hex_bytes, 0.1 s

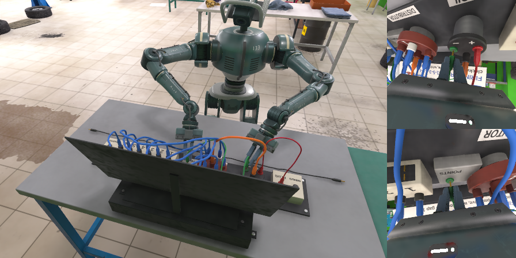R -21 704 641, -7 71 -70, 100 2 -8, 12. L 220 663 583, -50 71 -50, 71 0 -71, 11. Base. Camera 779, 0 65 76, 100 -1 0

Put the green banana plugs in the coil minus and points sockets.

81C80181E800800800FFF820800821800800800FFF800800800
